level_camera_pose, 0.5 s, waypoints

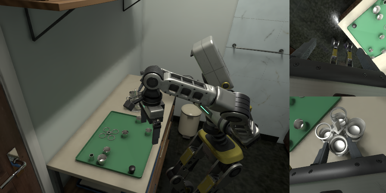R 6 751 1296, -48 79 -39, -63 0 78, 48. L 37 467 540, 0 100 0, -33 0 95, 110. Base. Camera 869, 2 52 86, 100 -5 0
R502688574452579461437500578048 L509617385500600500467500595110 B500500500

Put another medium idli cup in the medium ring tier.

R502690574452579462438500578061
